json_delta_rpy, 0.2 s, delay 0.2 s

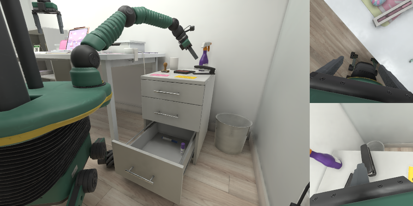R 406 -813 717, 7 -67 -74, -95 18 -26, 0. L 439 101 870, 0 0 -100, 0 -100 0, 110. Base. Camera -564 -407 747, 93 -11 -34, -12 -99 0

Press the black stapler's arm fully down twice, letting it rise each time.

{"right": {"position": {"x": -0.6, "y": -9.7, "z": -13.9}}}
